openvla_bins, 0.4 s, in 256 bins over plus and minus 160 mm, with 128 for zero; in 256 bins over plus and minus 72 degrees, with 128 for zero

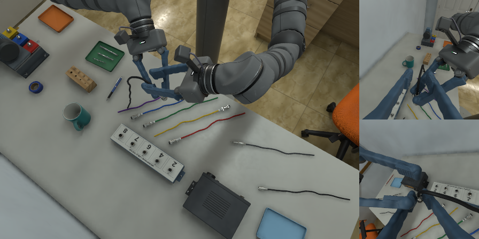R -54 -77 620, 25 93 26, -92 14 37, 13. L -71 -100 566, -80 -8 60, 37 -85 38, 30. Camera 897, -5 -34 -94

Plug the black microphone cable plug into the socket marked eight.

119 130 127 128 127 124 0 157 132 108 128 128 128 62
